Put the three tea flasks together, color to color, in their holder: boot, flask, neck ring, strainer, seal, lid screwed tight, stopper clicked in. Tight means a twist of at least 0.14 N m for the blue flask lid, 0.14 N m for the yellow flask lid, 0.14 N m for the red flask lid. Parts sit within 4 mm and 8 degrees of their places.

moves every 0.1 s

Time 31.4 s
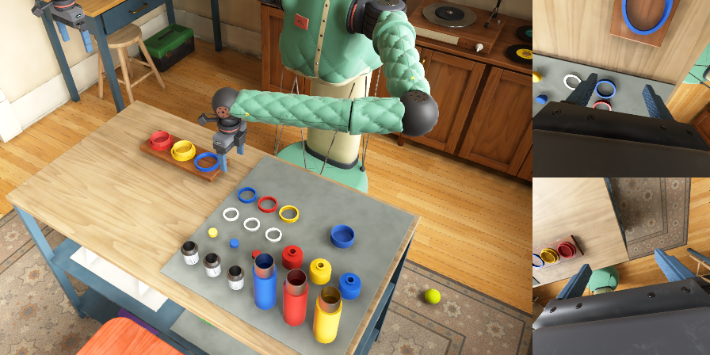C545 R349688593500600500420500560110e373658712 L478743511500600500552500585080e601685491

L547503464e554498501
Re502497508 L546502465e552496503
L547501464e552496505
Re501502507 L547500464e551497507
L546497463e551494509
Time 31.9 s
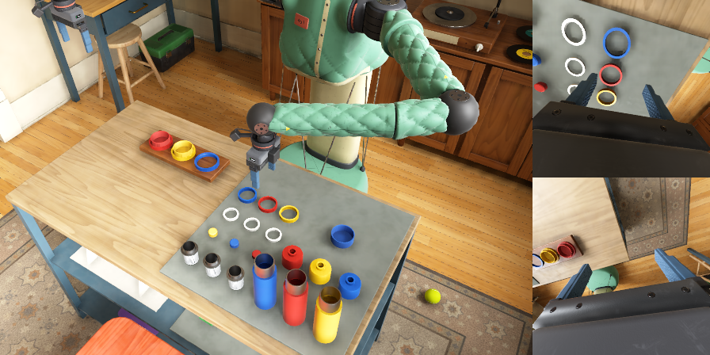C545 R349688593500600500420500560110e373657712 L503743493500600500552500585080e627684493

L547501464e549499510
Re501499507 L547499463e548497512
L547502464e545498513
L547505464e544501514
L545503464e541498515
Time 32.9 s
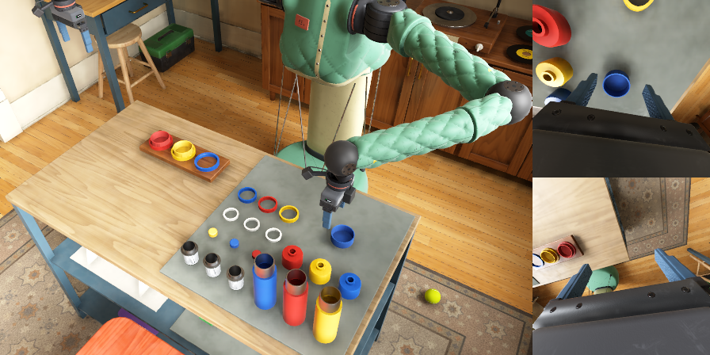C545 R349688593500600500420500560110e373658711 L551747458500600500552500585080e664686505

L520520484
L509517491
L502513497
L499508499
L499504499
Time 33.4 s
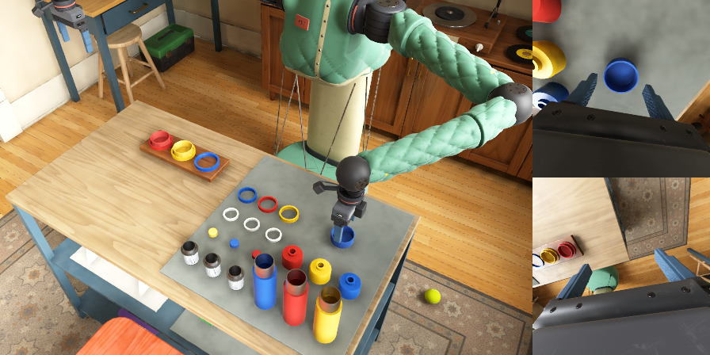C545 R349689593500600500420500560110e373658711 L557754454500600500552500585080e667689507

hold
hold
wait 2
L499502500
L498502500
hold
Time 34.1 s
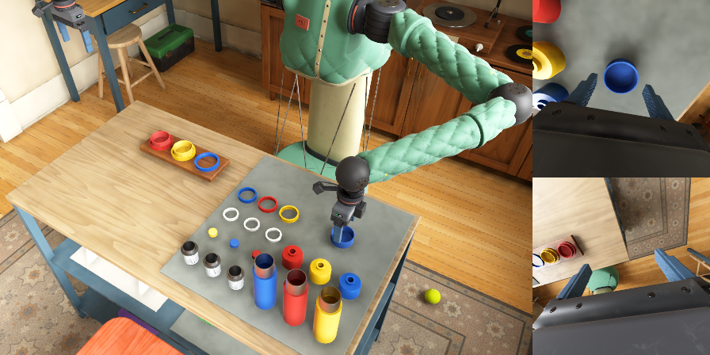C545 R349688593500600500420500560110e373658711 L556754454500600500552500585080e667689507

hold
hold
L499505499
L499509499e506497503
L499515499e506497503
L499518499
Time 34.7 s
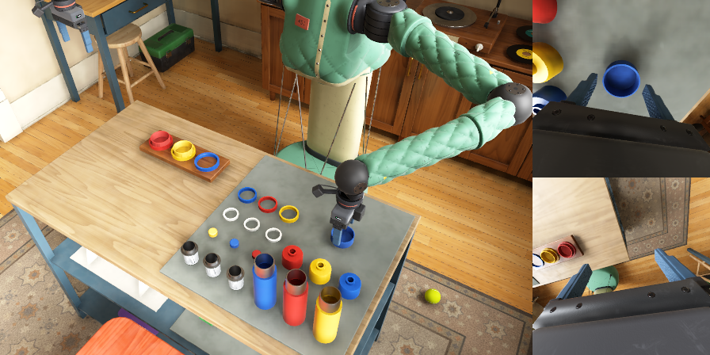C545 R349688593500600500420500560110e373658711 L556758454500600500552500585080e667688507

L499517500
L499512500
hold
L500503499
L500502499500500500464
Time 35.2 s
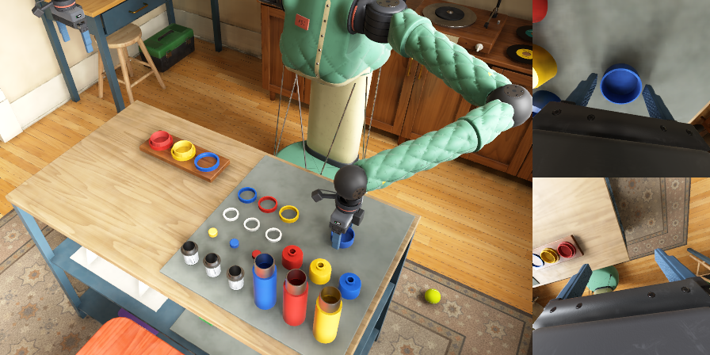C545 R349688593500600500420500560110e373658711 L556762454500600500552500585080e666690506

hold
hold
hold
L499501499
L499496500
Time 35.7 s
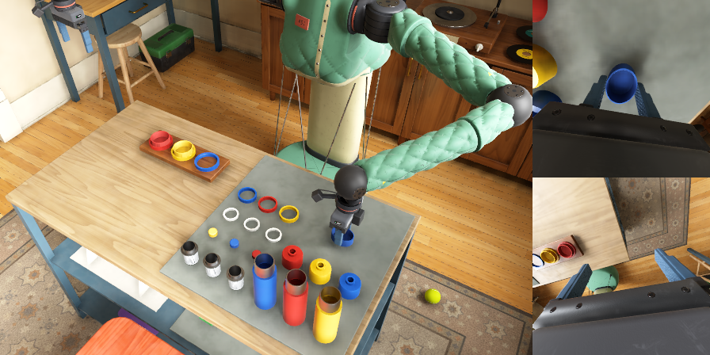C545 R349689593500600500420500560110e373658711 L556762454500600500552500585048e666690506

L497490501
L489483507
L479478515500500500495
L467478523
L459482529e482491491
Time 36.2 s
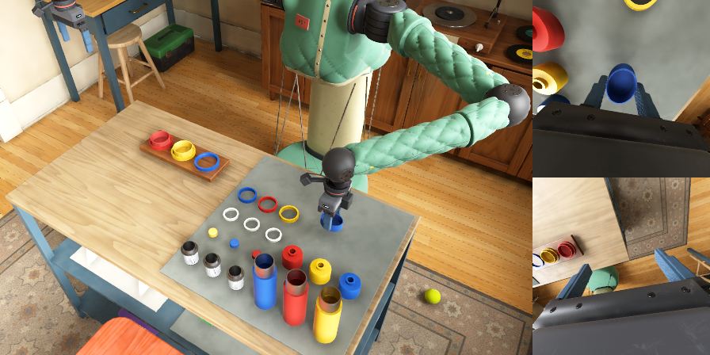C545 R349688593500600500420500560110e373658711 L546752462500600499552501585048e663688505

L455488533e478492490
L455491534e476494490
L455494534e473496489
L453495534e469496489
L453498534e466497489
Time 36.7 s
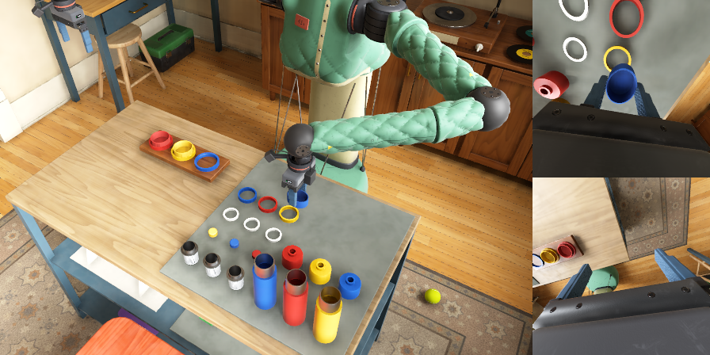C545 R349688593500600500420500560110e373658711 L525747477500600499552500585048e646686498

L453499534e465497490
L453499535e463498490
L454498534e460497492
L454497534e459496492
Re502498508 L455496533e459495494
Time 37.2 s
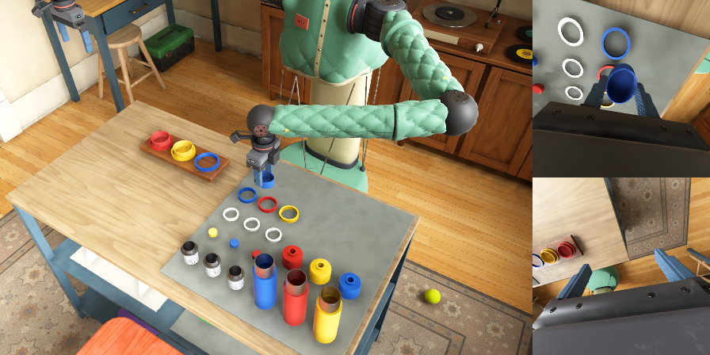C545 R348689593500600500420500560110e373658712 L498745497500600500552500585048e624685492

L454496534e457495495
Re501502507 L455498533e455495497
L454498533e452493499
L455501533
L453501535
